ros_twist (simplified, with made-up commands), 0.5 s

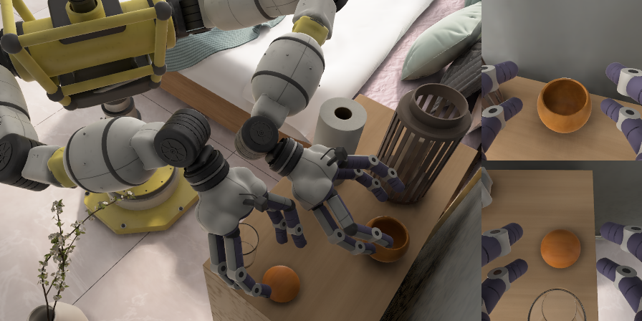R 965 222 108, 54 34 -77, 52 -85 -1, 108, tips 29 -67 235, 29 67 234, -29 67 234, -29 -67 234. L 965 494 126, 65 66 -38, 71 -70 0, 123, tips 29 74 235, 29 -74 235, -29 -74 234, -29 74 235. Camera 1276 26 927, -57 23 -79, 37 93 0

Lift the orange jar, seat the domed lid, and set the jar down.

right_twist: {linear: {x: 0.021, y: 0.011, z: -0.021}, angular: {x: -0.02, y: 0.02, z: -0.04}}
right_gripper: {position: 0.109}
right_thumb: {thumb_x: 0.000, thumb_y: 0.000, thumb_z: 0.000}
right_index: {index_x: 0.000, index_y: 0.000, index_z: 0.000}
right_middle: {middle_x: 0.000, middle_y: 0.000, middle_z: 0.000}
right_ring: {ring_x: 0.000, ring_y: 0.000, ring_z: 0.000}
left_twist: {linear: {x: 0.002, y: 0.013, z: -0.009}, angular: {x: 0.00, y: -0.01, z: 0.00}}
left_gripper: {position: 0.123}
left_thumb: {thumb_x: 0.000, thumb_y: 0.000, thumb_z: 0.000}
left_index: {index_x: 0.000, index_y: 0.000, index_z: 0.000}
left_middle: {middle_x: 0.000, middle_y: 0.000, middle_z: 0.000}
left_ring: {ring_x: 0.000, ring_y: 0.000, ring_z: 0.000}
